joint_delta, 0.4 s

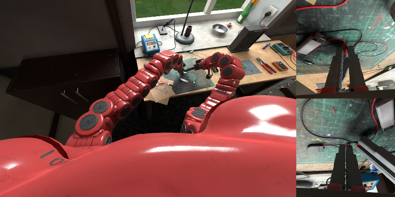R joints 25 15 23 21 76 -37 -25, 610 -398 18, 49 32 -81, -29 94 20, 2. L joints -7 26 -23 4 3 -22 -26, 600 -360 10, 20 -54 -82, 96 26 6, 9. Torso joints 505. Camera 146 -14 589, 44 -8 -89, -18 -98 0

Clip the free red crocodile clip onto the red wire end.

R499500500500499501498498 L503499498502501498496491
